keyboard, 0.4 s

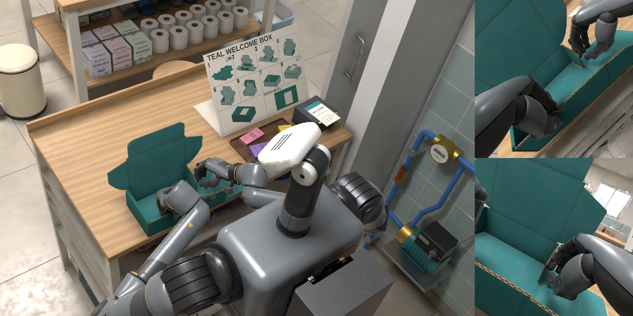R 24 1313 1109, -41 91 5, -60 -31 73, 6, tips 19 42 118, 25 63 123, 6 68 123, -15 70 121. L -54 1299 968, 4 100 -5, 43 -6 -90, 0, tips 17 -39 123, 24 -53 125, 6 -51 123, -13 -48 121. Base. Camera 1357, 8 73 68, 99 -10 0

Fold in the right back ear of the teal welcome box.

R> a34 f6 s14 i14 e1 j3 x6 thumb 0 -6 4 index 0 -1 1 middle 0 -3 0 ring 0 -2 0 L> middle 0 -1 0
